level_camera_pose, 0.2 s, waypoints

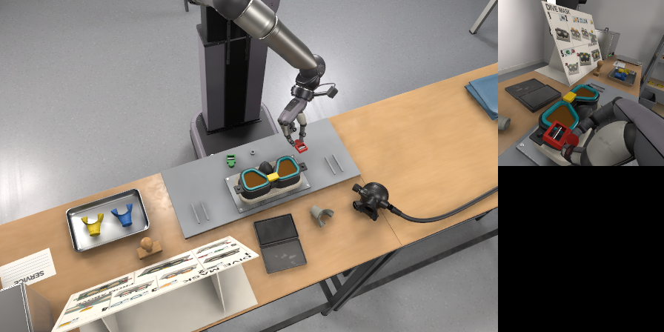R 186 1048 675, 28 79 -54, -88 -1 -48, 5, tips 13 26 104, 14 50 105, 5 38 52, -9 36 46. Base. Camera 1163, 5 87 49, 100 -5 0
R547762419528579446412499452005t500500500i500500500m500500500r500500500 B500500500

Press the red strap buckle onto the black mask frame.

R548761415544582464437500422000t501512496i501489496
